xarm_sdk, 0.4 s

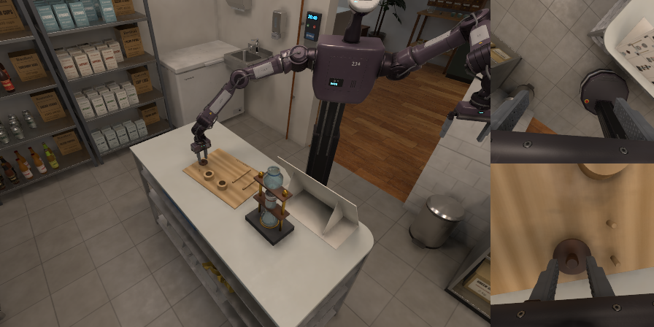R 258 -713 50, -1 0 -100, 80 -60 0, 35. L 482 393 535, 0 0 -100, 0 -100 0, 110. Base. Camera 1441 -170 1087, -74 -18 -65, -23 97 0
right.set_servo_cartesian([257.8, -712.6, 50.3, -179.8, 0.2, 53.4])
right.set_gripper_position(271)
left.set_servo_cartesian([481.9, 392.5, 535.0, -179.9, 0.1, 0.0])
left.set_gripper_position(850)
base.move(0.0, 0.0, 0.0)

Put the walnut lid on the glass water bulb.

right.set_servo_cartesian([257.7, -713.2, 34.1, -180.0, -0.2, 53.0])
left.set_servo_cartesian([482.0, 392.7, 534.9, -179.9, 0.1, 0.0])
base.move(0.0, -0.1, 0.0)
